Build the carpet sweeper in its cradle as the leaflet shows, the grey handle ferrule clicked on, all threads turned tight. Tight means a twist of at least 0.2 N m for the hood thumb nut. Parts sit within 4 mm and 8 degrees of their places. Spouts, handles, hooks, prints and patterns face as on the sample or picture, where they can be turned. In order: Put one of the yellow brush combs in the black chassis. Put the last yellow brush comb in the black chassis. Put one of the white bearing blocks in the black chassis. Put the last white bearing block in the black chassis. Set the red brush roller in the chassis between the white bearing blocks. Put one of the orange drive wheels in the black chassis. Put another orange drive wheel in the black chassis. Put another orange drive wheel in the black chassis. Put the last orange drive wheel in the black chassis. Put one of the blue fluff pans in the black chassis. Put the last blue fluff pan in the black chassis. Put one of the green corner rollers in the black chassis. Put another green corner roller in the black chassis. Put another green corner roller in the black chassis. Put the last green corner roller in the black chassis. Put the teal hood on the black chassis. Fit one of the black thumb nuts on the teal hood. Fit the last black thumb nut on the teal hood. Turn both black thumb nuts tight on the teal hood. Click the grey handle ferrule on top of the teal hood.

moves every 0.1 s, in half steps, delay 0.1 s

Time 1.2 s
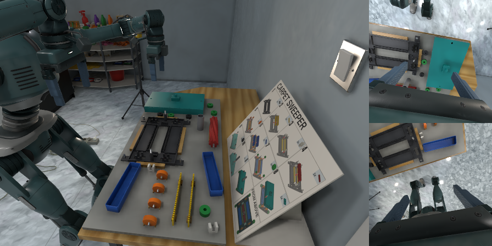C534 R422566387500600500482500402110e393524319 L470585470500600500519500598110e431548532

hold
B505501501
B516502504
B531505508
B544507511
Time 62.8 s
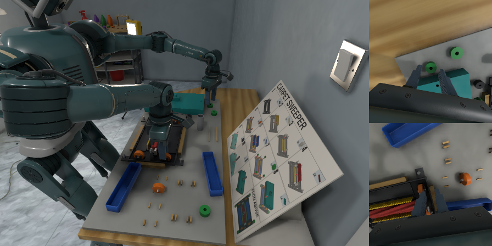C534 R482618379500600500487500401022e443540322 L531626486500600500439500421043e468564527

R492500402
R493502415
R494508441
R498516469
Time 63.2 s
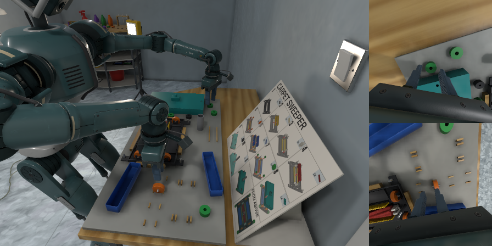C534 R480619359500600500487500401022e429541310 L531626486500600500439500421043e468564527

R498518488
hold
R500502500
hold
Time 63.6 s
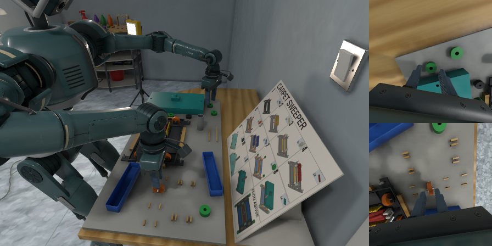C534 R479621356500600500487500401022e427543308 L531626486500600500439500421043e468564527

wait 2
R502508501500502500500
R502518501
R502520501
R500518500501500498500
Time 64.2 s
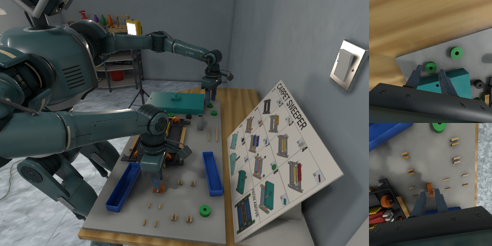C534 R480623356500600500486500401022e427544308 L531626486500600500439500421043e468564527

hold
hold
R500500500
R500500500500500500477
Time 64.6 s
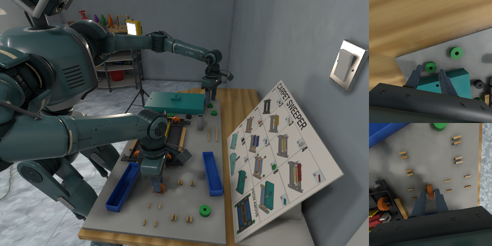C534 R480626356500600500486500401022e428545308 L531626486500600500439500421043e468564527

hold
hold
hold
hold
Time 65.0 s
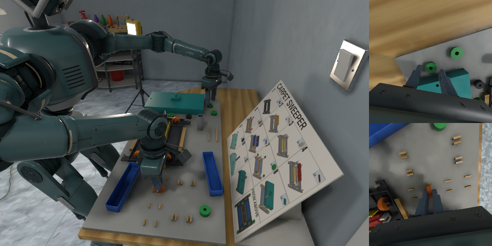C534 R480626356500600500486500401011e428545308 L531626486500600500439500421043e468564527

hold
R500490500
R501470503
R499446513e497472503
R497424529
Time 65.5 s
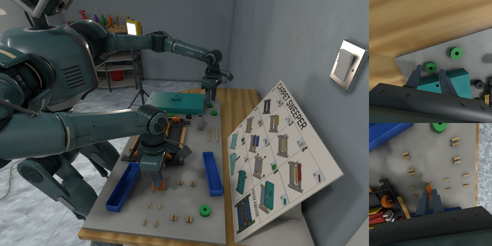C534 R480621357500600500486500401011e427544308 L531626486500600500439500421043e468564527

R492428553
R488450577
R485474595
R485490602e555476555
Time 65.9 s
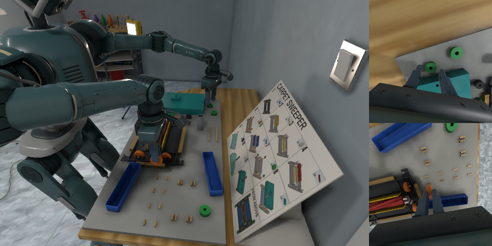C534 R478608370501600500486500401011e430537312 L531626486500600500439500421043e468564526

R485498602e557478562
R485500602502498501500e555484566
R485500602
R485500602
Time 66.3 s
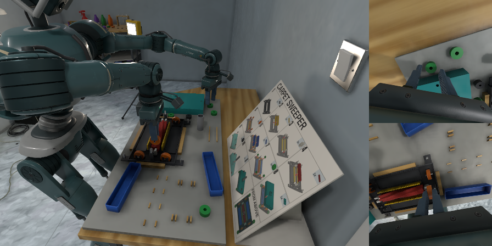C534 R474607393500600500487500401011e443532325 L531626486500600500439500421043e468564527

R484500604
R485500602
R485500602e535492590
R485500602e529494594
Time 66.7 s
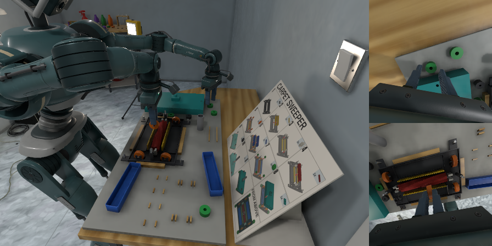C534 R471607416500600500487500401011e454531343 L531626486500600500439500421043e468564526

R485498602e523500591
R485500602e518504594
R486508594e513512590
R487522579e508518575
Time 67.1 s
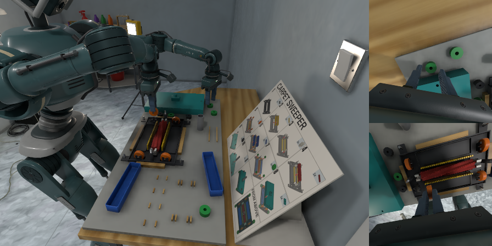C534 R468607439500600500487500401011e460531365 L531626486500600500439500421043e468564527

R492536557e506522561
R495546535
R498544516502500501500
R500536504
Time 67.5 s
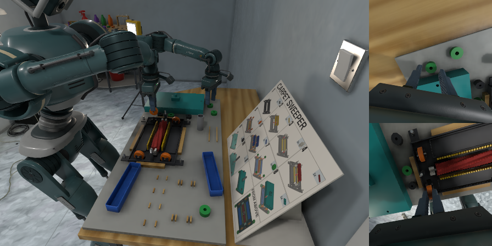C534 R466616450500600500487500401011e462536378 L531626486500600500439500421043e468564527

R499524502
R500512500
hold
hold
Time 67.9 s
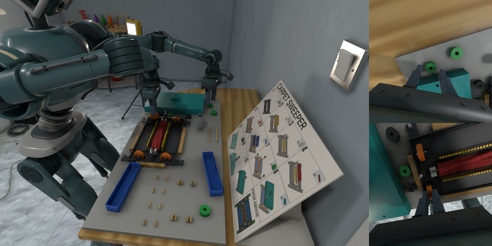C534 R466620450500600500487500401011e463539380 L531626486500600500439500421043e468564527

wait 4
R500508500496500500500
R500516500494500500500
R500518500
R500516500
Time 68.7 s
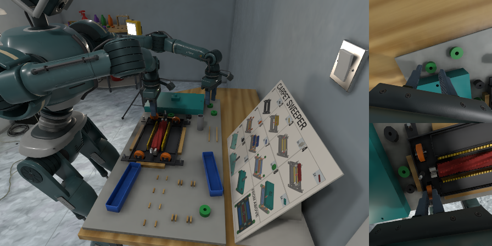C534 R466622450500600498487498401011e463540381 L531626486500600500439500421043e468564527

R500514500
R500512500
hold
R500502500
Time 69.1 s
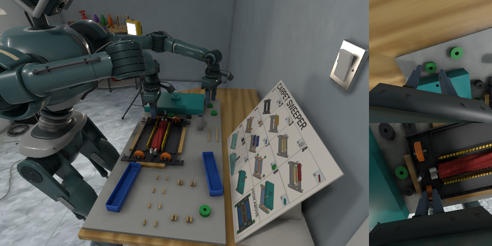C534 R466625450500600497487497401011e463542382 L531626486500600500439500421043e468564527

hold
hold
R500500500500500500510
R500500500500500500504
hold
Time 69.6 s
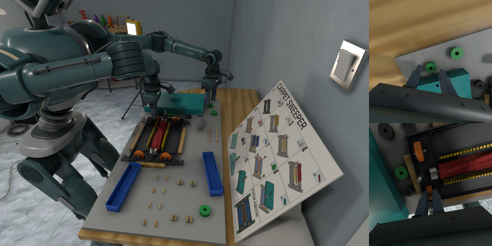C534 R466625450500600497487497401016e463542382 L531626486500600500439500421043e468564527

hold
R501490498
R504468495500502500500
R513462484500508500500
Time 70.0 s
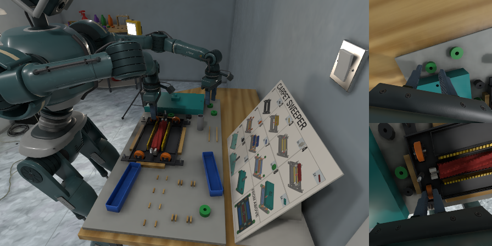C534 R466625450500600497487497401015e463541382 L531626486500600500439500421043e468564527

R528472464500518500500
R543486448500528500500
R552494437501534498500
R556500432501538498500
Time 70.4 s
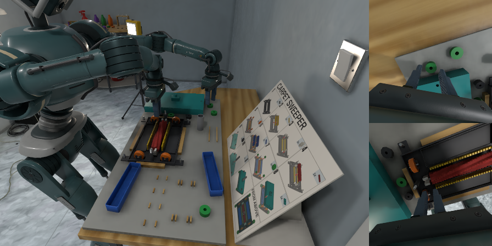C534 R472618443500600498474498403015e463537374 L531626486500600500439500421043e468564527

R556502430500538500500e495494448
R556502430500538500500
R556500432501538498500
R556500432501536498500
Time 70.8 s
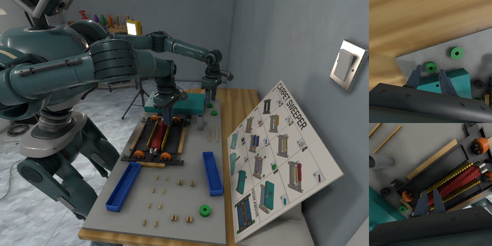C534 R484618428500600498448499415015e461536362 L531626486500600500439500421043e468564527

R556500430500536500500
R556500430500538500500
R556500430500538500500
R555502429500538500500
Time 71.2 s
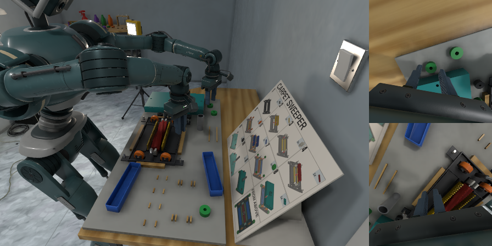C534 R497618412500600499426500433015e459538352 L531626486500600500439500421043e468564527

R554502431501538498500
R556500432501536498500
R556500430500536500500
R556500430500538500500e497508490
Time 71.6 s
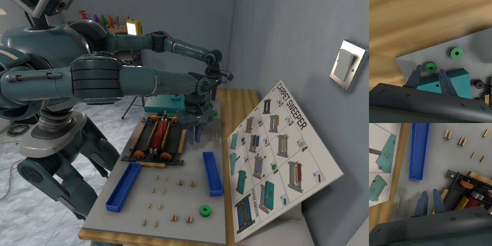C534 R509618396500600500410500457015e458540346 L531626486500600500439500421043e468564527

R556500432501538498500e502508496
R551502439501534498500
R541508447500528500500
R530516465498518499500
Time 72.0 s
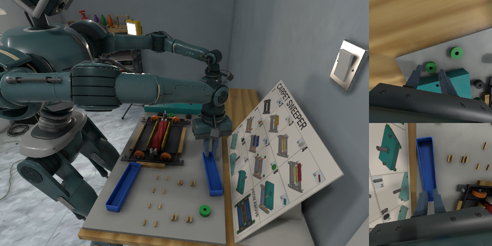C534 R521618381501600501401501484015e458543344 L531626486500600500439500421043e468564527

R515526484498508499500
R504524495
R501512498
R500502500
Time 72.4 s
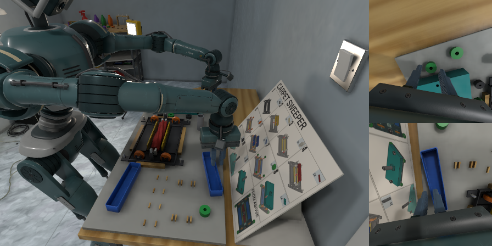C534 R524623376500600500400500493015e459547345 L531626486500600500439500421043e468564527

hold
hold
hold
R500510500502502501500
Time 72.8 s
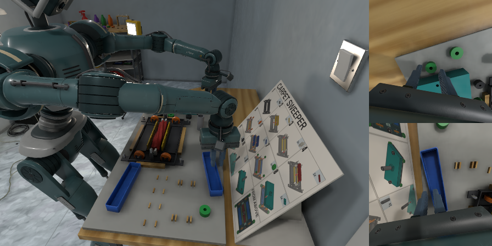C534 R524623376501600500400501493015e459547345 L531626486500600500439500421043e468564527

R502522501
R502526501
R500522500
R500512500
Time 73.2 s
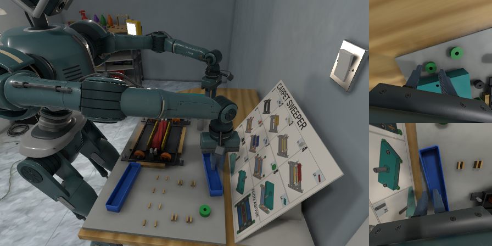C534 R525627376500600501400500494015e459549346 L531626486500600500439500421043e468564527

hold
hold
R500500500500500500485
hold
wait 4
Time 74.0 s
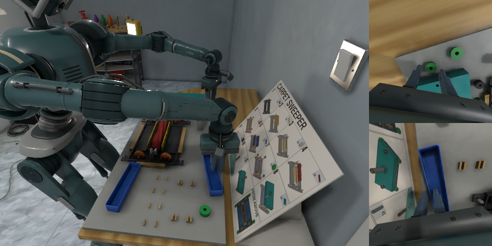C534 R525628376500600501400500494015e459550346 L531626486500600500439500421043e468564527

hold
hold
R498498499
R497478501
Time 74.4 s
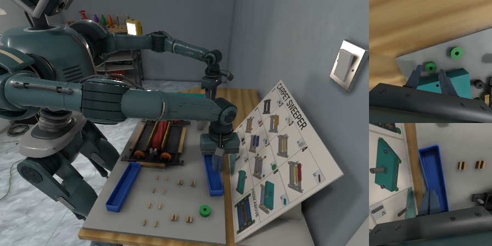C534 R525628376500600501400500494002e459550346 L531626486500600500439500421043e468564527

R494456509500502500500
R479448530500504500500
R461454553500506500500
R447472571500508500500
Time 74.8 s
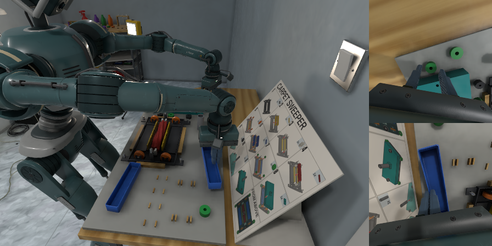C534 R523621379501600501400501495002e458545345 L531626486500600500439500421043e468564527

R438492583500510500500e500466517
R436500588499510502500
R434500588499510502500
R434500588500512500500
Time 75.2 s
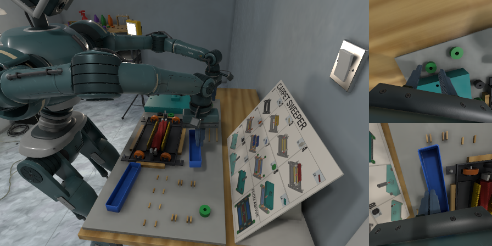C534 R510617397501600500400501502002e458537348 L531626486500600500439500421043e468564527

R437500587500512500500
R443504576501508503500
R455510562502506501500
R474522537500504500500
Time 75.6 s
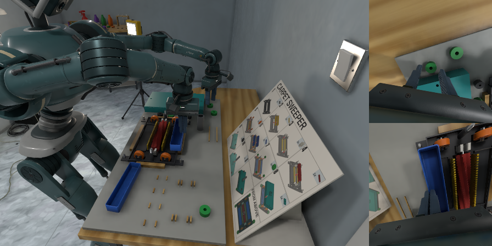C534 R496618416500600499401500510002e460534357 L531626486500600500439500421043e468564527

R488528513500502500500
R497520501
hold
hold
